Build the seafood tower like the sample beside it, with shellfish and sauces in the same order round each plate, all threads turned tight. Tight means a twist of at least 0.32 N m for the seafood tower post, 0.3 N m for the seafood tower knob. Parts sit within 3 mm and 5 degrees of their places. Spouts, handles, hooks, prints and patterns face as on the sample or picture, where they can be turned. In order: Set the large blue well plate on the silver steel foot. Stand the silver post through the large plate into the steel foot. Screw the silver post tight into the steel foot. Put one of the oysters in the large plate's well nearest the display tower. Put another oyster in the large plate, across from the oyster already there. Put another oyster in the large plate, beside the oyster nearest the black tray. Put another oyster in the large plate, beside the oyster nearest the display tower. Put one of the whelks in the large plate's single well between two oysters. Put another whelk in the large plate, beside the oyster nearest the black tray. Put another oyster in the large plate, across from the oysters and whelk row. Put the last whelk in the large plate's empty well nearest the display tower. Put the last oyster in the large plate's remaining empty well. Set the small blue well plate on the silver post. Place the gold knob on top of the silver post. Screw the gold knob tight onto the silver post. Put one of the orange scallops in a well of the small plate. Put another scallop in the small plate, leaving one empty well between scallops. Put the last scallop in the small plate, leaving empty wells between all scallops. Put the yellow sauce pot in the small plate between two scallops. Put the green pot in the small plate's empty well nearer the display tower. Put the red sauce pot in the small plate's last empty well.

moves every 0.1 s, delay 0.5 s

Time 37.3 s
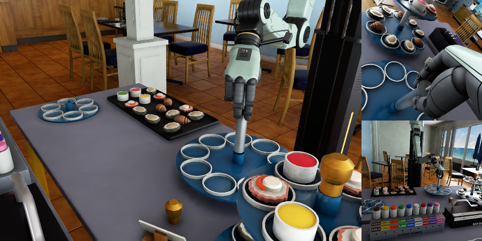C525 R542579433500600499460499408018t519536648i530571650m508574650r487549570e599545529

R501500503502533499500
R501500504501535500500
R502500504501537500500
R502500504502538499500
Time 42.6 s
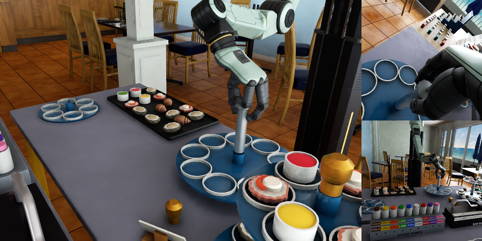C525 R542580433499600500575500434032t519531648i530581650m508582650r487548579e577530513

R500499500500490500500
Rt499501500
hold
hold
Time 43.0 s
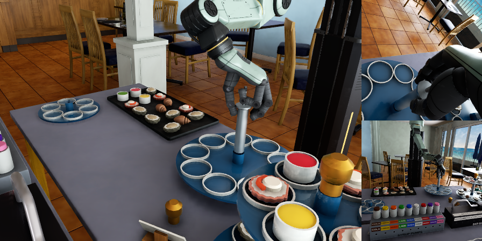C525 R542580434500600499598500481032t520531649i530581650m508582650r487548579e569515500

R500500500500502501500t499500500i500497500m500497500
R500500500500504501500i500495500m500495500
R500500500500506500500i500495500m500495500
R500500500500509499500i500495500m500495500
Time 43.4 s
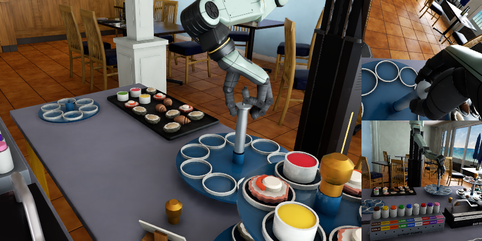C525 R542579434500600500600500495032t520530649i530581650m508582650r487548579e566508494

R500500500500519500500i500495500m500495500
R500500500500528500500i500495500m500495500
R500501501500533500500i500494500m500494500
R500500501500535500500i500494500m500499500
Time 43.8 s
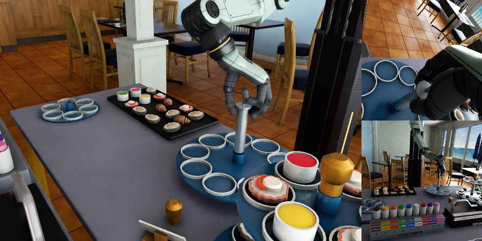C525 R542579433499600500600501491029t520530649i530578650m508578650r487548579e567510495

R500501501499536500500t501510498i499496498m499495497
R499501500499539500500t503525493i498492496m499488494r500500497
R498501500500541500500t504536487i497485493m498481491r500500496
R498500500500540501500t504537486i497483493m499479490
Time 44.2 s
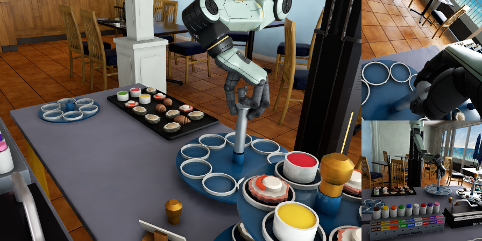C525 R542579433500600500591500458024t519530649i531572650m509574651r487548579e570519502

R499500500499539501500i497482493m499478490r500500497
R499500501499538501500r500500497
R499500502500535500500r500500497
R499500502501533500500m496477489r500501497
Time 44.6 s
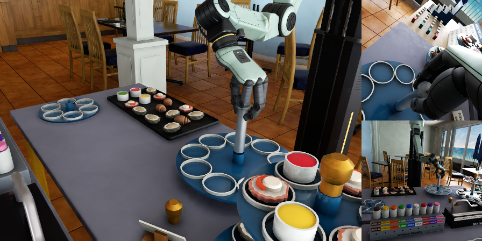C525 R542580433500600500553500415018t520534648i530569649m508574650r487548578e580533515

R499500502501533501500r500501497
R499500502501533501500
R499500503501533500500r500501497
R499500503502533500500
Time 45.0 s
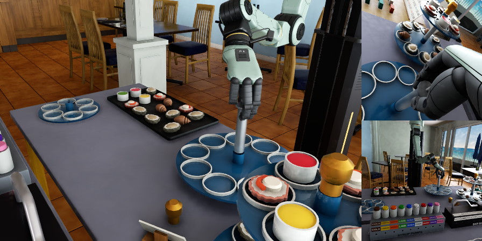C525 R542580433500600499497499400017t520535648i531568649m510575651r487548574e592542526

R499500504502533500500t502533487i497482492r500501498
R500500504502533500500
R500500505502533500500t501533487r500502499
R500500505502533499500
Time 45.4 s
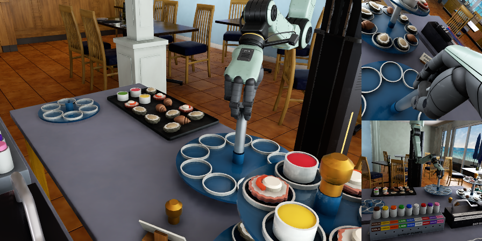C525 R542580432500600498449499414016t520536648i530568650m505574651r487549570e601546529

R501500505502535499500
R501500505502537499500
R502500505501538499500
R502500506501540499500
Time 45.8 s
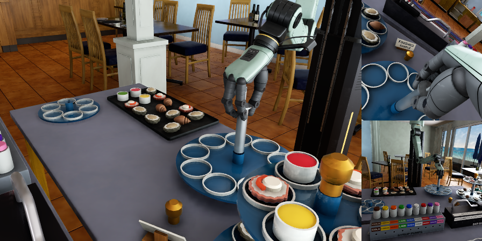C525 R542580432499600498413499450016t520536648i532568649m505574651r487551568e605546527

R503500506502541498500
R504500505502535498500t499533487m501477488
R504500505502526498500
R505499505501515498500
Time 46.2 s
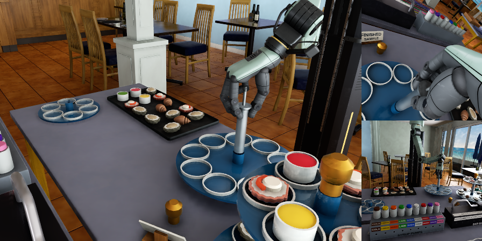C525 R541580432499600498400499502016t520536648i532568649m505574651r487552567e605542517

hold
hold
R502498502500500500500
hold
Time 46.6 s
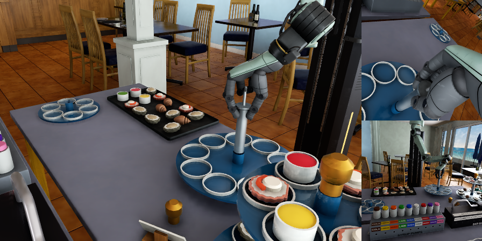C525 R541580432498600499416499555016t521536648i532567649m506574650r487552567e601533502

hold
hold
R501499501500500500500
hold
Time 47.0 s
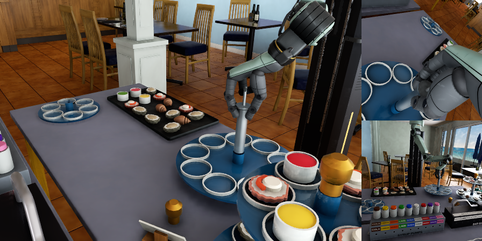C525 R540580432498600499421499562016t520536648i532567649m506574650r487552567e599530498

Rt499533487
hold
hold
R500500501500500500500
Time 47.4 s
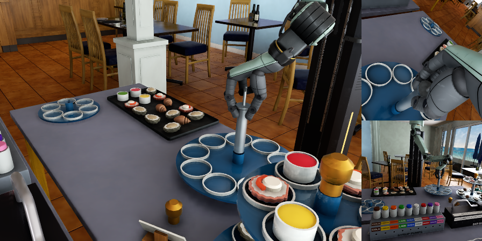C525 R540580432497600499422499562015t520536648i532567649m506574650r487552567e599530498

hold
hold
hold
R503499503501498498500t499521493i497491496m501485493
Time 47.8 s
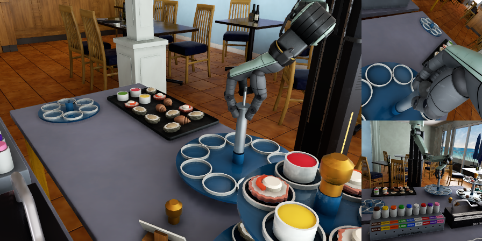C525 R540580432497600499422498562015t519536648i532566649m506574650r487552567e599530498

R506499505501496497500t500504499i499499499m500497499
R506500505501494497500t500499500i500500499m499500500
R505500505501491498500i500499500m499500500
R505500505500484499500t498499500i500499500m500500499
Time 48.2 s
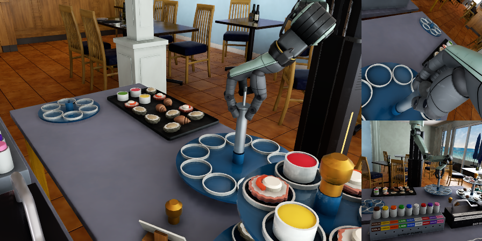C525 R540580432496600499422498562015t519535648i531566649m506574650r487552567e599529498

R504500504500476500500t497499500i499499500m500501500
R503501503501467500500t498496500i499500499m500504500
R502501502501461500500t499494500i498507499m501506500r500498505
R502501501500460500500t500496500i498509498m502505499r500499506
